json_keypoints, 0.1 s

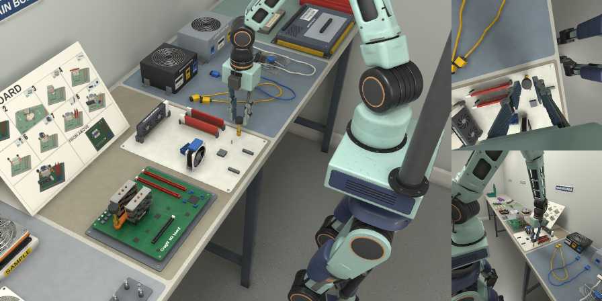R 429 -34 76, 0 0 -100, -100 2 0, 32. Base. Camera -66 1013 1008, 34 -65 -68, -88 -47 2
{"arm": {"points": [429.9, -33.3, 196.5, 455.4, -34.1, 76.4, 403.3, -33.3, 76.6]}, "base": [0.0, 0.0, 0.000]}

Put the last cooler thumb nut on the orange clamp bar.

{"arm": {"points": [430.1, -33.4, 196.2, 445.1, -34.0, 76.2, 414.0, -33.5, 76.3]}, "base": [0.0, 0.1, 0.000]}
